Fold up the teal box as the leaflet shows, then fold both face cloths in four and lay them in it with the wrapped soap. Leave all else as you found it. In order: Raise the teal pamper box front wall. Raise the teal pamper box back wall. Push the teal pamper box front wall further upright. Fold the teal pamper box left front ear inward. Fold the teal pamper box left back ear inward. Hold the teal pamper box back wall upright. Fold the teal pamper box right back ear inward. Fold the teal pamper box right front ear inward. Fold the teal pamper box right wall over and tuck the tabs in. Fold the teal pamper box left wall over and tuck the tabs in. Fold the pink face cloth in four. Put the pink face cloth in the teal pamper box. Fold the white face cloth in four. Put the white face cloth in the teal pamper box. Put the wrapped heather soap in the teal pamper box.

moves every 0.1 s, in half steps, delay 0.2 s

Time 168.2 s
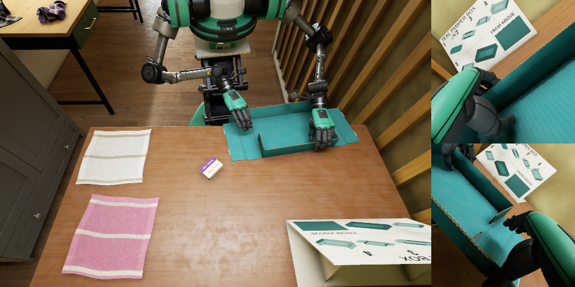C557 R531682400517594470547466419096t516488623i521606624m504606625r487607622l472604602e432668459 L605687377501591459497541591042t516477623i521418625m504421625r488425622l473412609e628651500

R516492459
R523490459
R529492459
R538492463
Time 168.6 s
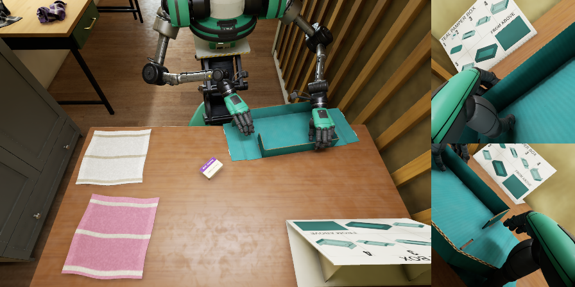C557 R532681393517594470547466419096t515487623i521606624m504606625r487607622l472604602e435666455 L605687377501591459497541591042t516477623i521418625m504421625r488425622l473412609e628651500

R546494466
R550494473t500502500
R555494480
R555496489t500501500
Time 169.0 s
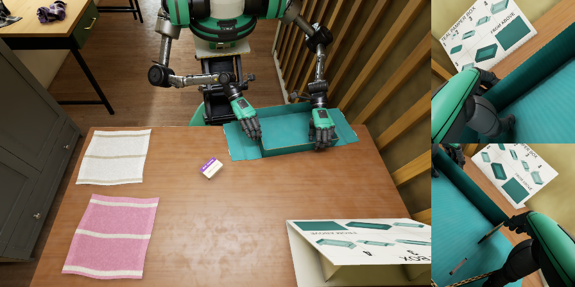C557 R539679386517594471547466419096t515487623i521606624m504606625r487607622l472604602e443666450 L605687377501591459497541591042t516477623i521418625m504421625r488425622l473412609e628651500

R556498497e550494486
R554502506e545496490
R550502513e541498495
R544504520
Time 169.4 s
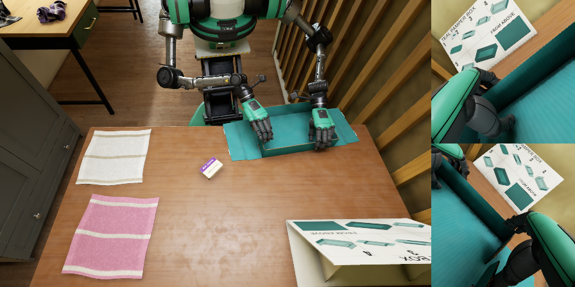C557 R549678384517594471547466419096t515488623i521606624m504606625r487607622l472604602e454665447 L605687377501591459497541591042t516477623i521418625m504421625r488425622l473412609e628651500

R538506521
R533508523t501500500
R526508523
R522506522
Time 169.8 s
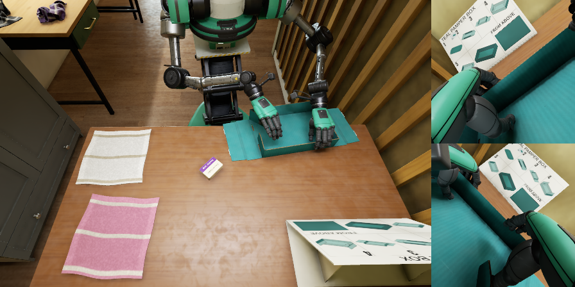C557 R559678387517594471547466419096t514488623i521606624m504606625r487607622l472604602e461665447 L605687377501591459497541591042t516477623i521418625m504421625r488425622l473412609e628651500

R518506524t501500500
R516506522t501501500
R510506520
R507504510t501501500
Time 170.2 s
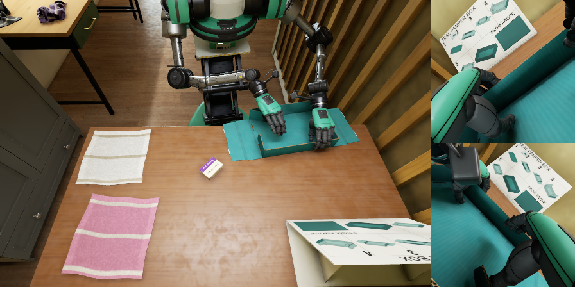C557 R563679393517594471547466419096t515488623i521606624m504606625r487607622l472604602e464666449 L605687377501591459497541591042t516477623i521418625m504421625r488425622l473412609e628651500

Rt502502500
R502502499
hold
Rt501501501
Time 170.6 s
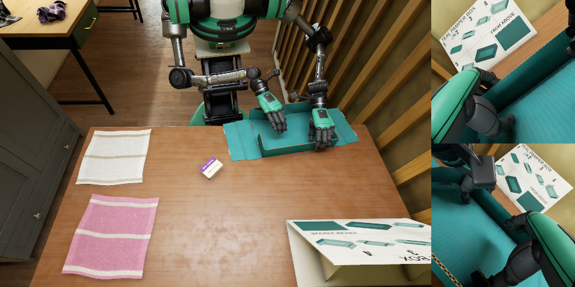C557 R565680395517594471547466419096t515490623i521606624m504606625r487607622l472604602e465667450 L605687377501591459497541591042t516477623i521418625m504421625r488425622l473412609e628651500

Rt500501501
hold
hold
Rt500499499
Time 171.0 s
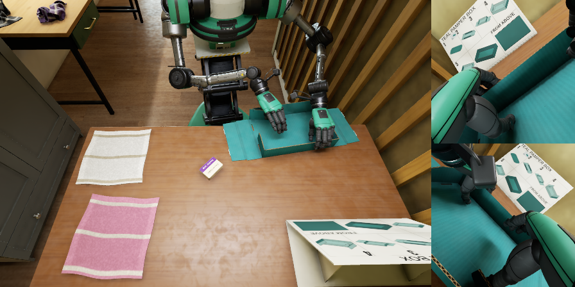C557 R565680396517594471547466419096t516492624i521606624m504606625r487607622l472604602e465667450 L605687377501591459497541591042t516477623i521418625m504421625r488425622l473412609e628651500

Rt500499499
hold
hold
Rt500500501
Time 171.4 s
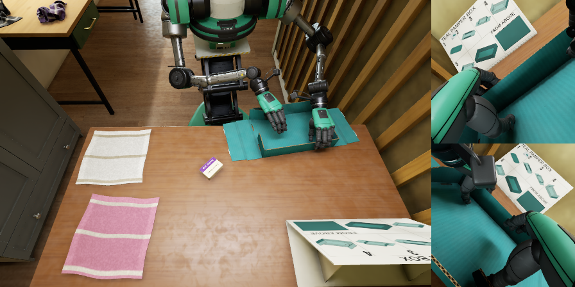C557 R565680396517594471547466419096t516493623i521606624m504606625r487607622l472604602e465667450 L605687377501591459497541591042t516477623i521418625m504421625r488425622l473412609e628651500

hold
Rt500501500
R500500494t500500499
R495498483t500498499
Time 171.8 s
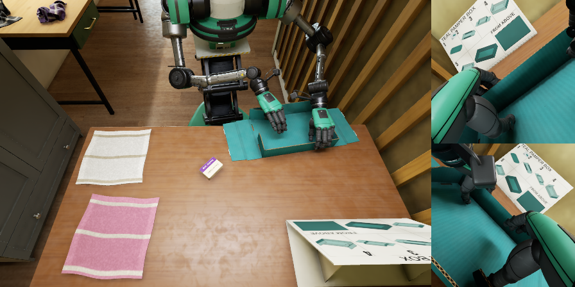C557 R565680396517594471547466419096t516493624i521606624m504606625r487607622l472604602e465667450 L605687377501591459497541591042t516477623i521418625m504421625r488425622l473412609e628651500

R486496471t499495500
R478496463t499495500
R471496461t500497500
R459496458e469488487
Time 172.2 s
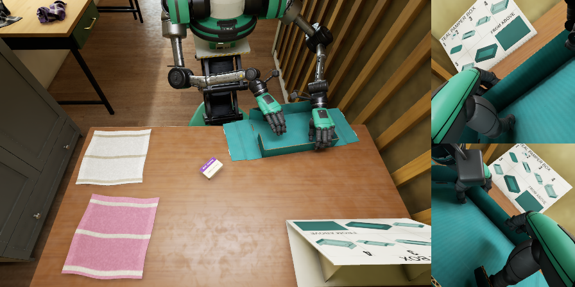C557 R563679392517594471547466419096t515490623i521606624m504606625r487607622l472604602e464666449 L605687377501591459497541591042t516477623i521418625m504421625r488425622l473412609e628651500

R451496463e459490490
R443498472e451496497
R441502485e449502504
R446504494e450502508
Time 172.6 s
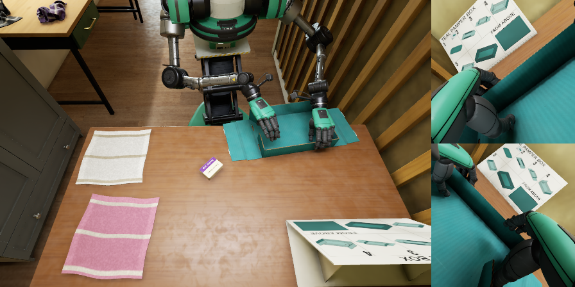C557 R554678385517594471547466419096t515488623i521606624m504606625r487607622l472604602e458664447 L605687377501591459497541591042t516477623i521418625m504421625r488425622l473412609e628651500

R454504500
R461504504
R472506505
R485504500
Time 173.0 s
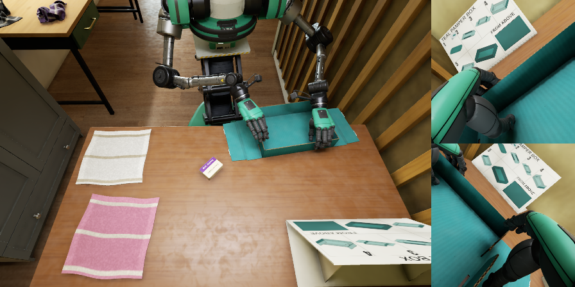C557 R543678384518594470547465419096t515488623i521606624m504606625r487607622l472604602e448665448 L605687377501591459497541591042t516477623i521418625m504421625r488425622l473412609e628651500

R497502499
hold
hold
R494500508496500499500
R488498521492500496500
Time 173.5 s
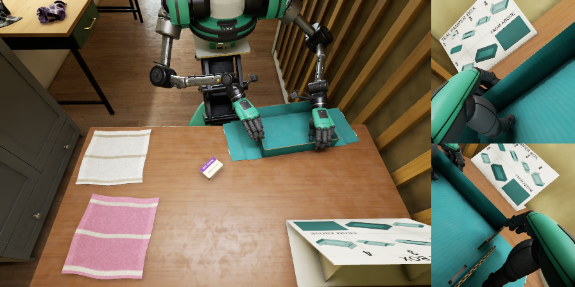C557 R541678385517594470547466419096t515488623i521606624m504606625r487607622l472604602e444665450 L605687377501591459497541591042t516477623i521418625m504421625r488425622l473412609e628651500

R484496530489498493500
R484494530487498492500
R479496534484498490500
R477496539482496489500
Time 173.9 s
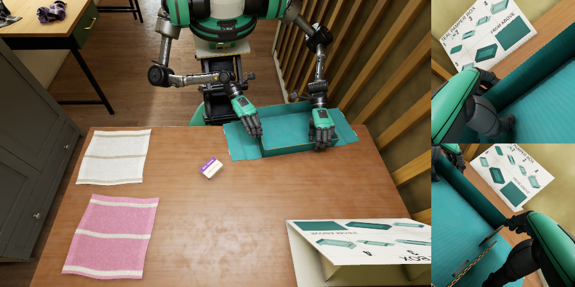C557 R538678389520592466547461421096t515488623i521606624m504606625r487607622l472604602e440667453 L605687377501591459497541591042t516477623i521418625m504421625r488425622l473412609e628651500

R475494546481496487500
R472492549479496486500
R472498549477496486500e444504562
R471504547474496485500e447502570
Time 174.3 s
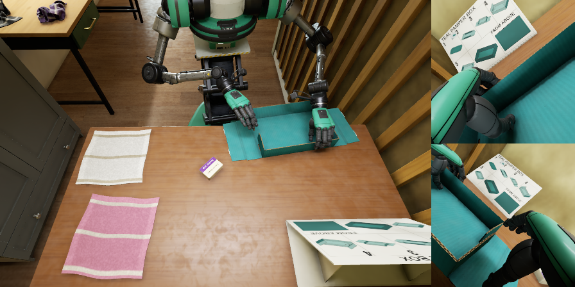C557 R534676396528585455545447428096t515488623i521606624m504606625r487607622l472604602e431669462 L605687377501591459497541591042t516477623i521418625m504421625r488425622l473412609e628651500

R474518536473496481500e457508581
R476530524472496477500e473516593
R480538517471498480500e492522599
R483538514473498481500e509524600
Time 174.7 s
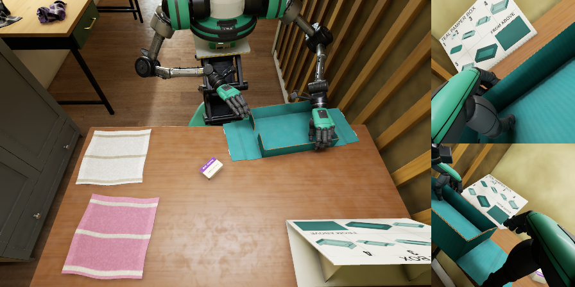C557 R528675406538572442540431440096t515488623i521606624m504606625r487607622l472604602e420670476 L605687377501591459497541591042t516477623i521418625m504421625r488425622l473412609e628651500

R490536501481498487500e519522572
R497534484489498493500e522518535
R505522469e521514502
R509512463
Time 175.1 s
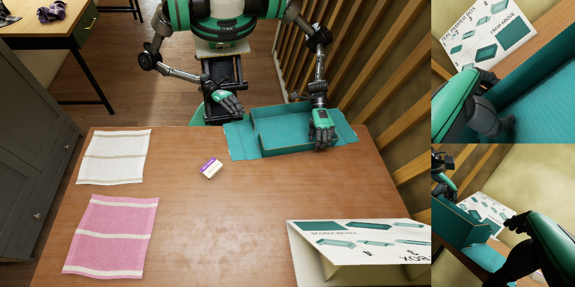C557 R525682408547555431531417454096t515488623i521606624m504606625r487607622l472604602e420674494 L605687377501591459497541591042t516477623i521418625m504421625r488425622l473411609e628651500

R509504463
R509502468
R506500479500500500500
hold
